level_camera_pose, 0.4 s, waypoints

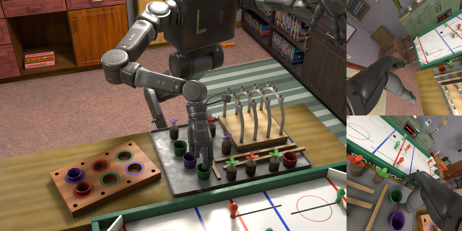R 83 891 1014, 0 100 -1, 13 0 -99, 59, tips 15 10 124, 23 84 125, 7 84 126, -10 40 66, -21 39 60. L 472 552 1205, 0 100 1, -50 0 87, 96, tips 15 12 123, 21 -106 124, 4 -106 125, -13 -107 122, -28 -104 102. Base. Camera 979, -1 58 82, 100 2 0
R521723504500600499513500401059t500500500i500500500m500500500r500500500l500500500 L618638551500600501450500587096t500500500i500500500m500500500r500500500l500500500 B500500500

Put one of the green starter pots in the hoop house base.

R521727504500600499513500401058t500501500m500499500
